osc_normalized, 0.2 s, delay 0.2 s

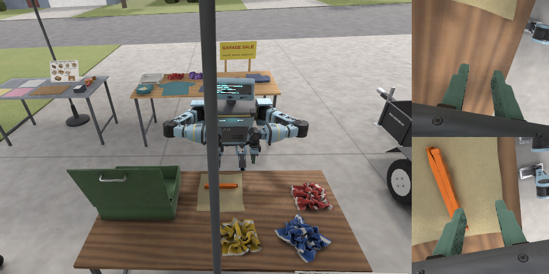R 408 -104 181, 0 0 -100, -100 -2 0, 38. L 411 137 180, 1 1 -100, -100 0 -1, 30. Base. Camera 1731 -70 1265, -83 -6 -56, -5 100 -5

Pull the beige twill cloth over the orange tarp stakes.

[0.000, 0.000, 0.000, 0.000, 0.000, 0.000, 0.31, 0.000, 0.000, 0.000, 0.000, 0.000, 0.000, 0.46, -0.010, -0.166, 0.002]
